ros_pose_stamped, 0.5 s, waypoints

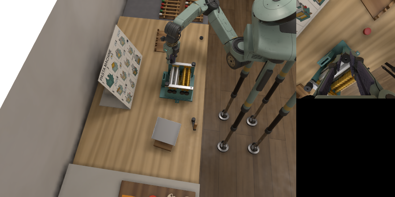R 622 55 145, 0 0 -100, -66 -75 0, 23. Base. Camera 561 1107 1387, 10 -52 -85, -99 -16 -2
pose: {position: {x: 0.6217, y: 0.0553, z: 0.1451}, orientation: {x: 0.937, y: -0.350, z: 0.000, w: 0.003}}
gripper: {position: 0.0231}
base: {forward: 0.0000, left: 0.0000, turn_left: 0.000}

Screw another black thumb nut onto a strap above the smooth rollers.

pose: {position: {x: 0.6216, y: 0.0545, z: 0.1450}, orientation: {x: 0.626, y: -0.780, z: -0.001, w: 0.001}}
gripper: {position: 0.0333}
base: {forward: 0.0001, left: 0.0002, turn_left: 0.000}
